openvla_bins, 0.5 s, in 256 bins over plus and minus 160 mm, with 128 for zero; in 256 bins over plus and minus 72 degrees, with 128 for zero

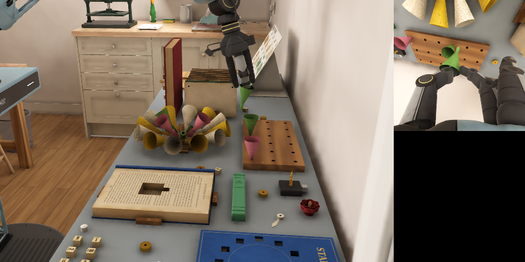R 164 -157 1356, 28 94 21, 5 -23 97, 0, tips 0 -13 175, 30 103 174, 0 7 178, -30 103 174. Base. Camera 1379, 0 -92 -38

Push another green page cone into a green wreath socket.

46 151 135 123 50 129 0 128 128 128 128 128 128 128 128 128 128 128 128 128 128 128
